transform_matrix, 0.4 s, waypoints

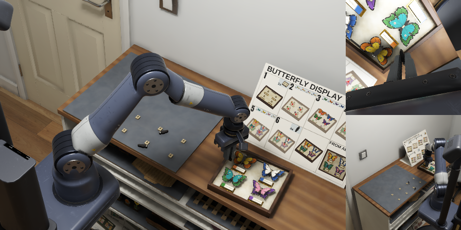R 441 -350 87, 0 0 -100, -93 37 0, 10. Base. Camera -619 -777 1443, 59 37 -72, 55 -83 3
matrix: -0.370 -0.929 -0.003 0.441 -0.929 0.370 0.003 -0.350 -0.002 0.004 -1.000 0.087; gripper: 0.010
base: 0.000 0.000 0.000

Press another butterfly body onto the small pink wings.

matrix: -0.794 -0.608 -0.006 0.429 -0.608 0.794 0.002 -0.413 0.003 0.005 -1.000 0.087; gripper: 0.000
